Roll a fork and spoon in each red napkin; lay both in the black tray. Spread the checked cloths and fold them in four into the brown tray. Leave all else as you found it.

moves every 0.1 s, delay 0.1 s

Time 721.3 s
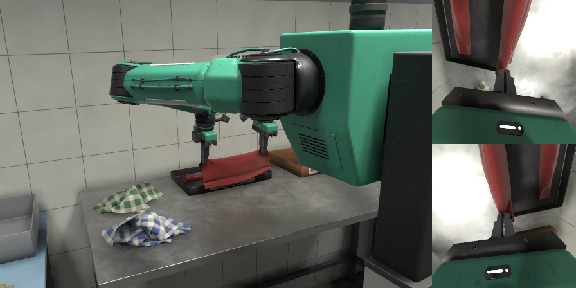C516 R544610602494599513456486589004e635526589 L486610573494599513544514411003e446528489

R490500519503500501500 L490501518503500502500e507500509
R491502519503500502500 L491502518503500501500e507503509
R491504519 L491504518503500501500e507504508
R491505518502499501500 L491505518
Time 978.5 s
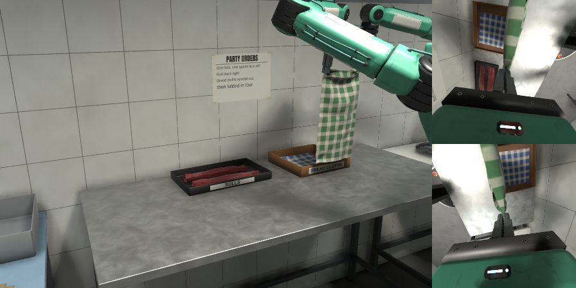C516 R648534632493599516458483589002e740502638 L606535612493598516542518411003e556486526

hold
hold
hold
hold
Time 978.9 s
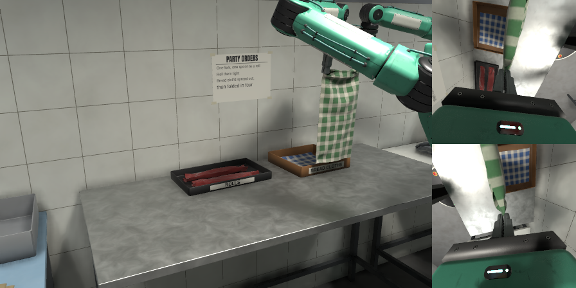C516 R647534631493598516458483589002e740502638 L605535612493598516542518411003e556486526

hold
hold
hold
hold
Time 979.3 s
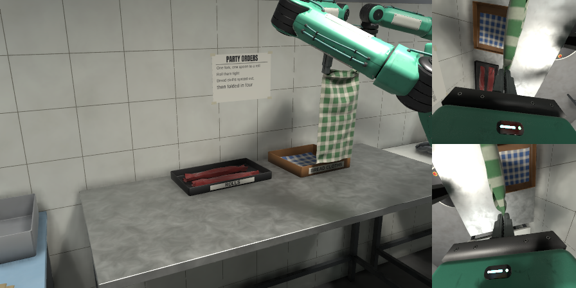C516 R647534631493599516458483589002e740502638 L606535612493598516542518411003e557486527

hold
hold
hold
hold
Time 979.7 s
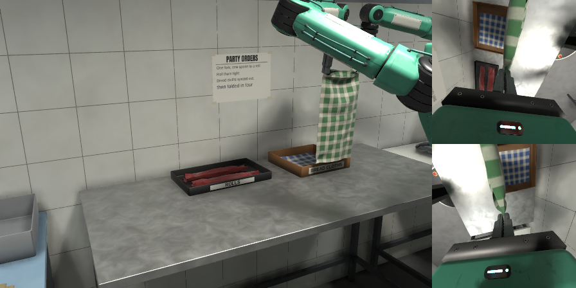C516 R647534631493599516458483589002e740502638 L606535612493598516542518411003e557486526

hold
R499505498 L499505498
R498511498 L498511497
R496518497499500499500 L496518497499500499500
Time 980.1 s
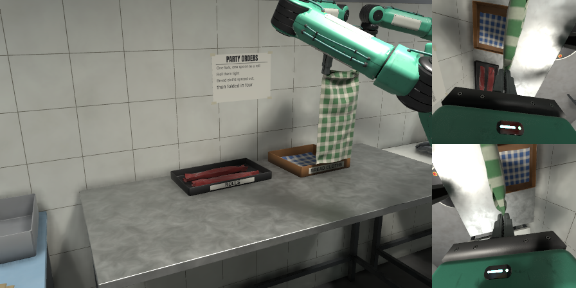C516 R647536631493599516458483589002e739502638 L605536612493598516542518411003e556486526

R495521497 L495522497498499499500
R494523497498499500500 L495524497
R495522498498499500500 L495522497499500500500
R495520501 L495519501498500499500e498507503
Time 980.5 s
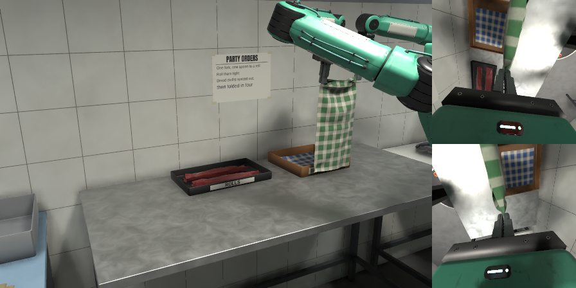C516 R644544631493599513457485589002e737506639 L603545611493599514543515411003e554490526

R493517506499500499500 L493516506
R491513512 L492513512499499500500
R491510517499500500500 L491510517499500500500
R491508519498500500500e493503500 L491508520498500499500
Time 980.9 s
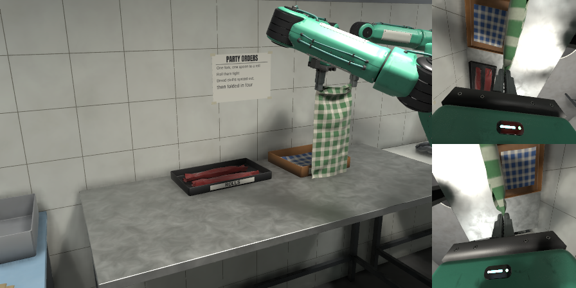C516 R641551635495599512457487589002e735511640 L599552615494599511543513411003e553494528

R491507519 L491507519
R490507519499500499500 L490507519499500500500
R490508519499500499500 L491507519499500500500
R490508519 L491509519e507506514
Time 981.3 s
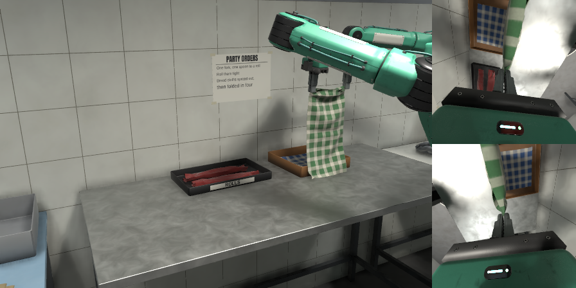C516 R636554643496600509457490590002e731512640 L595555624495600509543510410003e555497534

R491509519 L491509519500500500500e507505513
R491510517 L491510518e507507513
R491511517 L491511518e507509514
R491512518 L491511518501500500500e506510513
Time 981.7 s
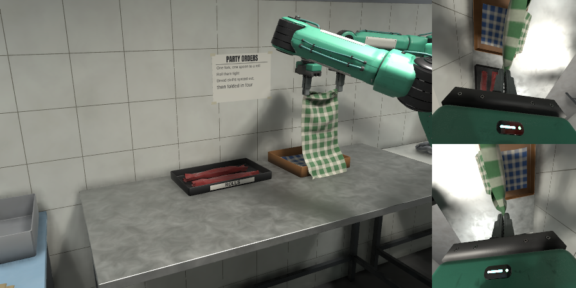C516 R632558652496600508457491590002e727515640 L591559632496600508543509410003e558500540

R491512518 L492511519e507509513
R491512518501499501500 L492512518e508509514
R492511517 L492511517
R493509514 L493510514501500501500
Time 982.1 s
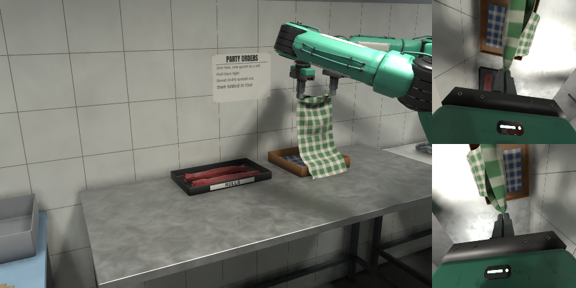C516 R628563661496600509457490590002e722518640 L587564641496600509543509410003e561504546

R495506509 L495507510
R498503504 L498503504
hold
hold
